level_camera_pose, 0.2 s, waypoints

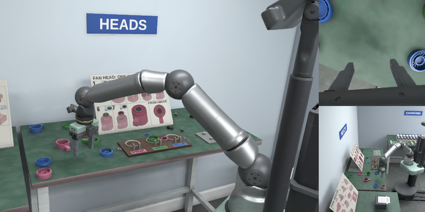R -266 579 1113, -6 100 4, 55 0 83, 69. Base. Camera 644, 2 32 95, 100 -6 0
R434645528494600504555500583069 B500500500

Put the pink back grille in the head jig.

R423645520493600505554500584069
